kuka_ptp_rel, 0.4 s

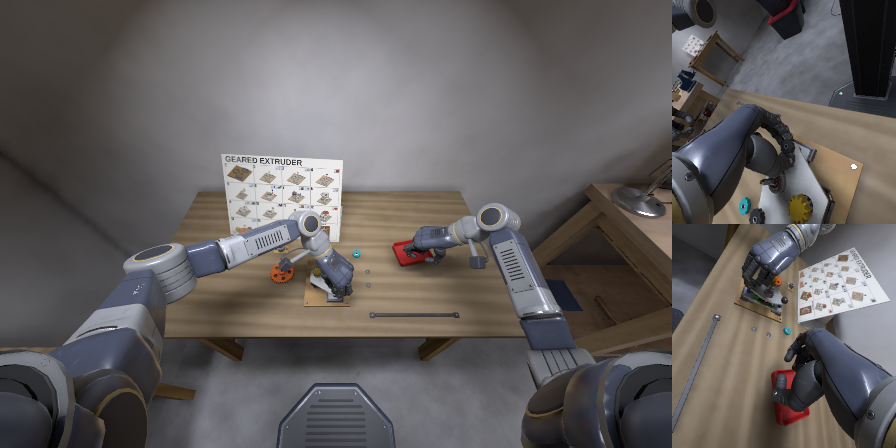R joints 60 41 -62 80 71 -85 -67, 481 -252 125, 0 0 -100, 34 94 1, 11, tips 18 28 106, 17 66 107, 6 43 74, -10 40 66, -22 39 59. L joints 20 59 -93 66 100 -71 -89, 412 0 70, 1 1 -100, 62 79 1, 18, tips 14 -29 124, 24 -62 126, 7 -63 125, -10 -40 65, -21 -39 59. Torso joints 716. Base. Head 0 50. Camera 112 -3 733, 64 0 -77, 0 -100 0

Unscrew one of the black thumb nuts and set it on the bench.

R: PTP_REL {A1 -0.04, A2 0.04, A3 0.05, A4 -0.25, A5 0.08, A6 0.04, A7 -0.18}
R: GRIP(11.1)
L: PTP_REL {A1 15.44, A2 -6.18, A3 -6.74, A4 19.47, A5 -26.37, A6 20.72, A7 50.55}
L: GRIP(2.8)
L: SET_thumb({thumb_x 0.8, thumb_y -1.9, thumb_z 0.0})
L: SET_index({index_x 0.0, index_y 1.1, index_z -0.3})
L: SET_middle({middle_x -0.4, middle_y 1.4, middle_z -0.4})
L: SET_ring({ring_x 0.0, ring_y 0.0, ring_z -2.7})
L: SET_little({little_x 0.4, little_y -0.7, little_z -2.5})
